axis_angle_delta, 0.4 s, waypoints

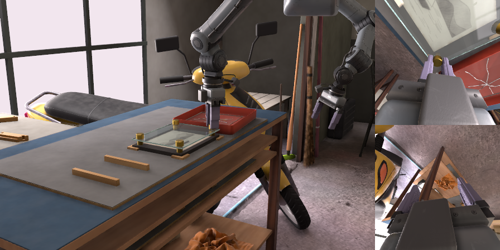R -67 -121 832, 30 0 -95, -73 65 -23, 94. L 248 422 921, 0 0 -100, 65 -76 0, 23. Base. Camera -167 1670 1260, 36 -90 -25, -93 -37 0

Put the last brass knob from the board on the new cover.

right position: 0.0 0.0 0.0; rotation: -0.07 0.59 -0.81 0.6
left position: 0.0 0.0 -0.1; rotation: 0.00 0.00 -1.00 51.3; gripper: 0.1
base: 0.0 0.0 0.0
